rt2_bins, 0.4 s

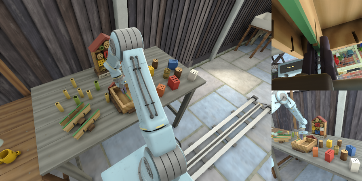R 526 -89 85, -41 -11 -91, 1 -99 12, 5. Base. Camera 7 143 716, 57 -35 -74, -53 -85 0

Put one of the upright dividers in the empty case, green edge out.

0 128 125 127 137 127 128 255 128 128 128
